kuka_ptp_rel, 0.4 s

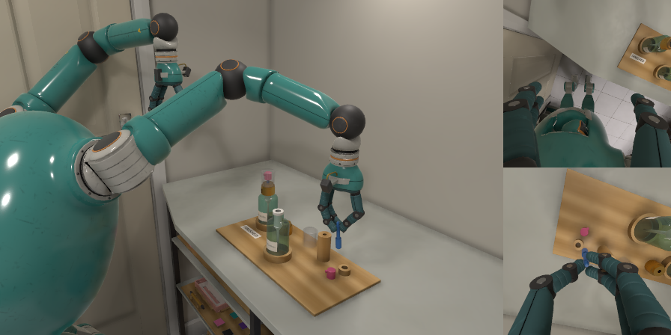R joints 141 35 114 95 63 74 -2, 389 -575 127, -1 0 -100, 0 100 0, 0, tips 0 -10 145, 12 7 147, -12 4 145. L joints 153 37 -78 89 -51 96 -2, 366 -65 320, 0 0 -100, 0 -100 0, 126, tips 0 75 145, 12 -74 147, -12 -74 147. Torso joints 384. Camera -326 -880 533, 75 57 -33, 61 -80 -1

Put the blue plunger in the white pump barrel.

R: PTP_REL {A1 8.11, A2 -12.16, A3 -3.89, A4 12.78, A5 -3.45, A6 2.22, A7 0.52}
L: PTP_REL {A1 -0.13, A2 -0.12, A3 -0.07, A4 -0.02, A5 -0.05, A6 -0.10, A7 0.00}
SET_torso({t1 0.8})
